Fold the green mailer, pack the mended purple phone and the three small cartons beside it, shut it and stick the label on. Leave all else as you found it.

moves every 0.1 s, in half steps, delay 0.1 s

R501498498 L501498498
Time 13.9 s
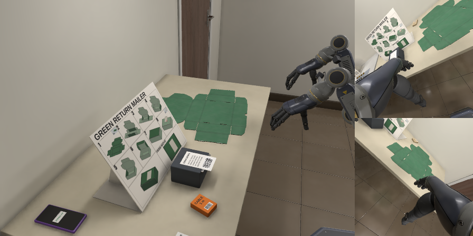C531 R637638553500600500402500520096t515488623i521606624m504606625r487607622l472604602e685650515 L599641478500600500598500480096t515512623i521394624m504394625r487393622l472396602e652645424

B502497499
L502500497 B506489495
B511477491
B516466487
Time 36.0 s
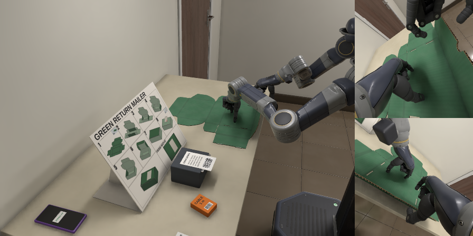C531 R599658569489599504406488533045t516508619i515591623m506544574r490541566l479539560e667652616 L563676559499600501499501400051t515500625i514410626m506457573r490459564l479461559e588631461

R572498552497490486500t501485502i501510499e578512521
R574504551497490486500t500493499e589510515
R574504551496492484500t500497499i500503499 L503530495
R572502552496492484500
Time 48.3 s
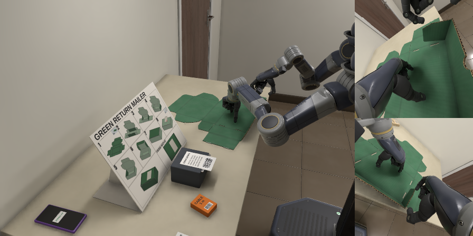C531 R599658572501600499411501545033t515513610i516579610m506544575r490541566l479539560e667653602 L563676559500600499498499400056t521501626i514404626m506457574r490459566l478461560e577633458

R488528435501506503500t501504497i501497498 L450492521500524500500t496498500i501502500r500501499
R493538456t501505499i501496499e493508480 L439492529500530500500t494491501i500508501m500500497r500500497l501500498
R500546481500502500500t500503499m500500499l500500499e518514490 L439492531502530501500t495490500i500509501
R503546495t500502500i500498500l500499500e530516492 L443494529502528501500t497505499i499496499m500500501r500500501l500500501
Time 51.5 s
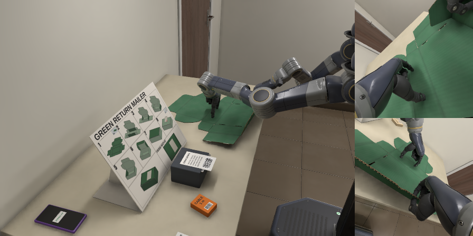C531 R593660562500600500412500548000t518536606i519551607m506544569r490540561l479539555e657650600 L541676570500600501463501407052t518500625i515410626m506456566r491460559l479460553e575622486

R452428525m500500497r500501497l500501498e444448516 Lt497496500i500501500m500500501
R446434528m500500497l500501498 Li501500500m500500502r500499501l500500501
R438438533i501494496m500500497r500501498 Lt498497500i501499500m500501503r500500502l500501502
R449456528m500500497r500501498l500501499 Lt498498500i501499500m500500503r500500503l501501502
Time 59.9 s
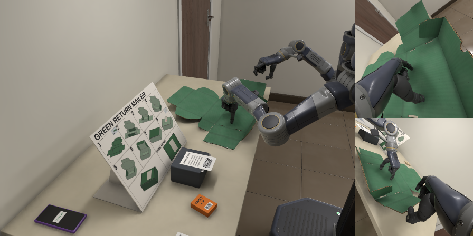C531 R603646600463593493409462481033t515513609i515580610m506544574r490540566l479539560e706654604 L561677556500600501485500401054t515500624i514407626m506456571r490460563l479461557e577632458

Lt500484501i501515501m500500497
R483502506500496500500e494488518 Lt501493500i501505500m500500497r500500497l500500498
R444504520502488501500e464472544 Lt500496500i500502500m500500497r500500497l500500498
R410506530503482502500e437462555 Lt501498500i501500500m500500497r500499498l500499498
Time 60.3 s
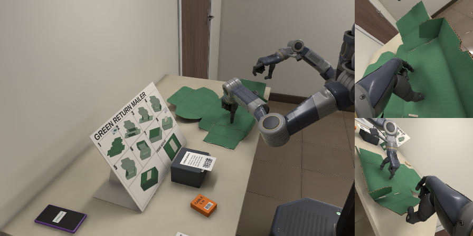C531 R598646602463593492410462477033t515513609i515580610m506544574r490540566l479539560e703651609 L561676556500600501485501401048t514497624i514412626m506456567r491460559l479461554e577633457

R397504532505480503500e424458553 Lt501499500i501498500l500499500
R396504534506480506500e419458542 Lt501500501i501497500m500500501r499498501
R399504533506480506500e416458532 Lm500500503r499499502l500500502
R401506534504480505500e411458521 Lt500501501i500496500m500500504r500500503l500500502
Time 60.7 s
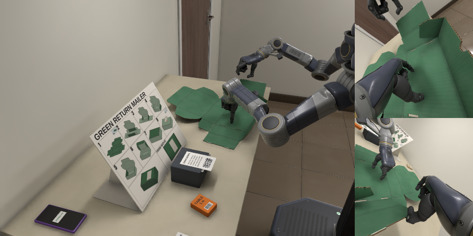C531 R576647610463592489416461462033t515513609i515580610m506544574r490540566l479539560e685641619 L561676556500600501485501401049t515498625i515412626m506456567r490459559l479460554e577633457

R399508533504480505500e407458512 Lt500501500m500500503r500501503l500500503
R411522528506484506500e414468500 Li500495500m500500503
R438556519504488505500e444494485 Lr500500502l500501502
R465586512 Lm500500502
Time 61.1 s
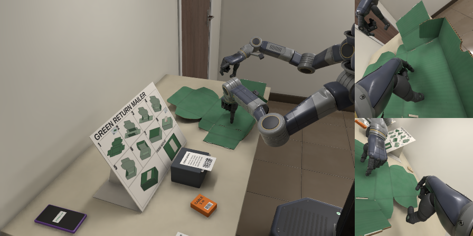C531 R557653616462591487423460450033t515513609i515580610m506544574r490540566l479539560e667635619 L561676556500600501485501401048t515498625i515412626m506456571r490459563l478460557e577633457

R487602506502498501500 Lt500502500
R497598501 Lr500500501l501500501
R500584500 Lm500500501
R497562493
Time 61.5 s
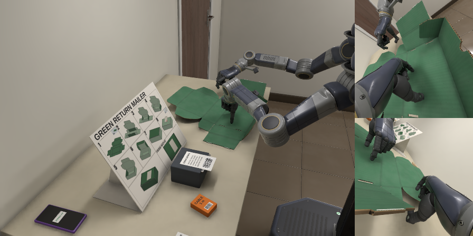C531 R556674616461591487424460449033t515513609i515580610m506544574r490540566l479539560e665642613 L561676556500600501485501401048t515498625i515412626m506456572r490459564l479461558e577633457

R489532479e496508491 Lr500500501
R483508469e495500497
R482502464
R489494463501500498500
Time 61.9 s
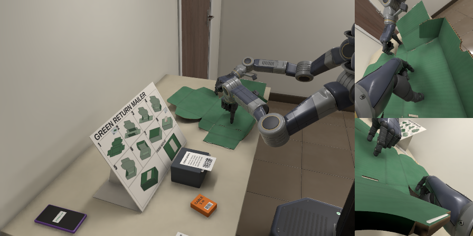C531 R553677611461591487424461449033t515513609i515580610m506544574r490540566l479539560e664643612 L561676556500600501485501401049t515498625i515412626m506456573r490459565l479461558e577633457

R509474468504500493500
R518456462506500490500
R505450452508498486500t505501500
R489456444508496486500
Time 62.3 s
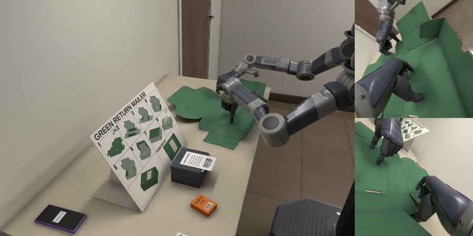C531 R555671606467594491422467447034t512513610i515580610m506544574r490540566l479539560e666642614 L561676556500600501485501401049t515499625i515413626m506456573r490459565l479461558e577633457

R477466437507496488500t505501499
R472482434506496490500e458468500
R468500432505494491500t504502499
R466518436507494492500t505503498
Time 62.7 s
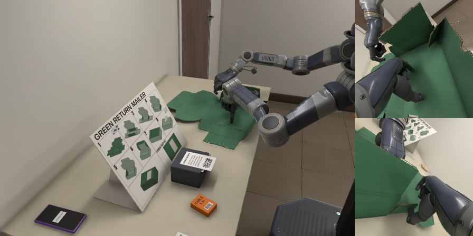C531 R551666594475597495421476443035t515512610i515580610m506544574r490540566l479539560e659636615 L561676556500600501485501401049t515498625i515413626m506456573r490459565l479461558e577633457

R466538452507498492500
R473542468503500495500
R486526485502500497500
hold
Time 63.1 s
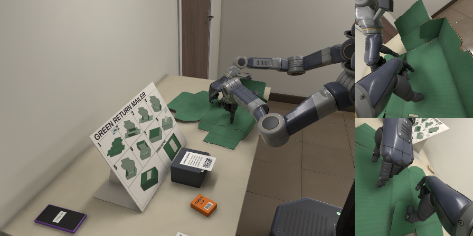C531 R544674584480598498422483440032t518514608i515580610m506544574r490540566l479539560e649634610 L561676556500600501485501401048t515498625i515412626m506456573r490459565l479461558e577633457

Rt500500501
R507490509499498502500t499499501
R521468524497498505500t498499501
R533456543493496508500
